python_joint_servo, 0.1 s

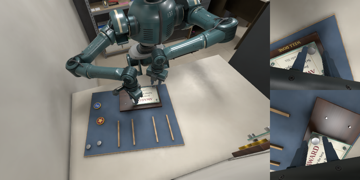R joints 66 59 -69 119 -100 96 125, 391 -245 88, 0 0 -100, -93 -38 0, 35. L joints 98 -1 -104 101 -84 75 -128, 327 -85 88, 0 0 -100, 74 67 0, 35. Torso joints 358. Base. Camera 757 -296 685, -58 10 -81, 28 96 -8
right.servo_j([1.153, 1.033, -1.203, 2.077, -1.750, 1.674, 2.179])
right.gripper.move(0.035)
left.servo_j([1.717, -0.015, -1.814, 1.761, -1.474, 1.302, -2.231])
left.gripper.move(0.035)
torso.move(0.358)
base.move(0.000, 0.000, 0.000)

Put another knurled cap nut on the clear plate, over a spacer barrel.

right.servo_j([1.165, 1.064, -1.190, 2.031, -1.715, 1.668, 1.967])
left.servo_j([1.753, 0.114, -1.825, 1.866, -1.465, 1.296, -2.227])
